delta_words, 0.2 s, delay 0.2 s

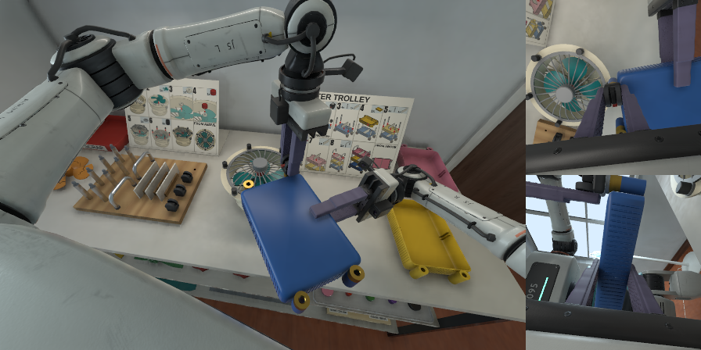R 107 365 210, -93 0 -38, 0 100 0, 44. L 60 320 320, 0 100 0, 35 0 -94, 27. Base. Head 23 48. Camera 598, 0 74 67, 100 0 0

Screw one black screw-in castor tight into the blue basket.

R right 1 up 1 away 1 tipaway 0 close 9 L near 1 cw 3 close 11 B500500500
